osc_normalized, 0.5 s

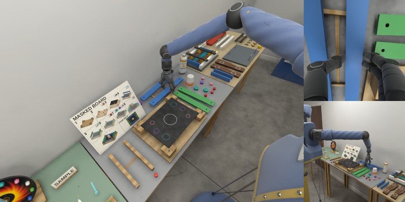R 804 -535 915, -4 0 -100, -99 15 4, 44, tips 0 -34 176, 15 32 178, -15 32 178. Base. Camera 375 257 1773, 41 -53 -74, -83 -55 -7

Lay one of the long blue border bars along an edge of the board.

[-0.030, 0.182, 0.553, 0.001, 0.004, -0.001, 0.62, 0.000, 0.000, 0.000, 0.000, -0.006, -0.007, 0.000, 0.000, 0.000, 0.000, 0.000, 0.000]
